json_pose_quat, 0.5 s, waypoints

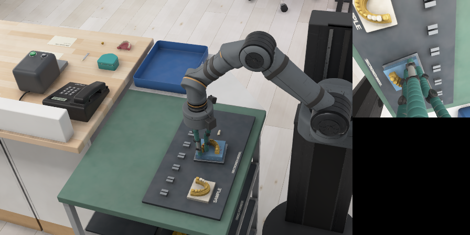R 212 -411 60, -1 0 -100, 47 -88 -1, 20. Base. Camera 1315 -8 1255, -69 -30 -66, -33 94 -9
{"arm": {"position": [0.212, -0.411, 0.060], "rotation": [0.003, -0.970, -0.242, 0.004], "gripper": 0.020}, "base": [0.000, 0.000, 0.000]}

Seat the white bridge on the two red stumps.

{"arm": {"position": [0.212, -0.411, 0.070], "rotation": [0.004, -0.970, -0.242, 0.004], "gripper": 0.035}}
